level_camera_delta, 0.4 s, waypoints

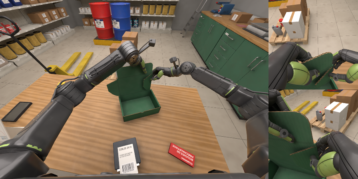R 109 422 467, -68 70 -20, -25 4 97, 2, tips 15 50 116, 20 66 124, 4 67 123, -12 68 122, -28 70 110. L 65 357 472, 47 88 0, 18 -10 -98, 0, tips 16 -41 124, 21 -53 125, 5 -52 124, -12 -51 121, -27 -50 108. Base. Head -1 48. Camera 1414, 0 74 67, 100 0 0

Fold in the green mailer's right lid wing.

R485500502500498501498t503512496i500480494m501490497r500494500l500494500 L502507500500499498500t504464480i497519491m499508496r500503499l501501500 B500500500
